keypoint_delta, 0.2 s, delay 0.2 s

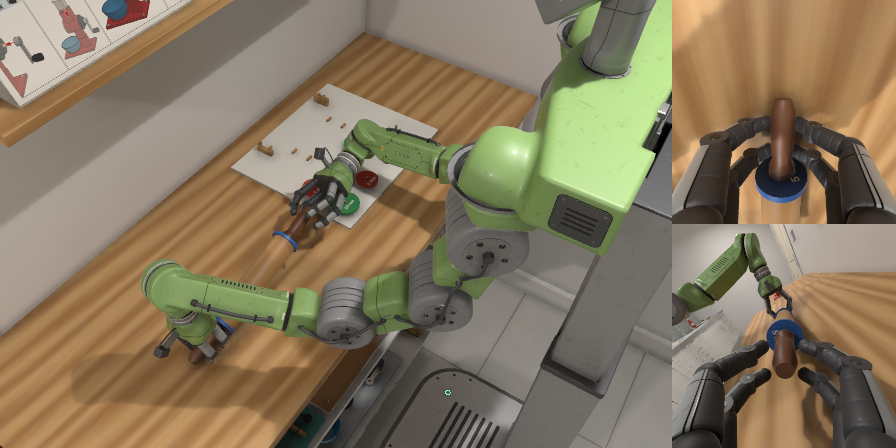R -57 1079 990, -55 22 -81, -69 43 58, 32, tips 18 -24 146, 18 24 146, -18 24 146, -18 -23 146. L -255 1148 706, 9 98 15, -83 -1 56, 20, tips 18 16 146, 18 -20 145, -18 -19 146, -18 15 145. Base. Camera 1171, 1 74 67, 100 -1 0

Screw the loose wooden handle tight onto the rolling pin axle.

R497497500498541513501459489t500504500i500495500m500496500r500504500 L501510500516499492492498509t500478489i500532485m500533483r500470484 B500500500
